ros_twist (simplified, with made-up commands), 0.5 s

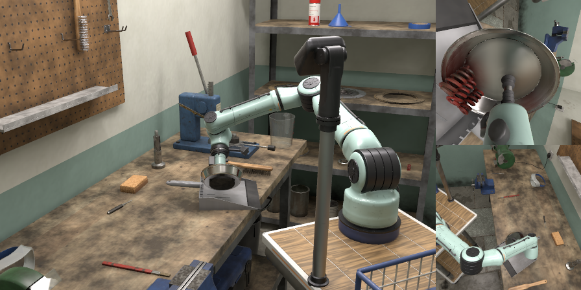R 711 223 96, -73 28 -62, -58 22 79, 0. Camera -756 797 789, 88 -34 -34, -37 -93 -2

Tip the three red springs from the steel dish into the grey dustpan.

twist: {linear: {x: 0.000, y: -0.001, z: 0.020}, angular: {x: 0.23, y: 0.59, z: 0.00}}
gripper: {position: 0.000}
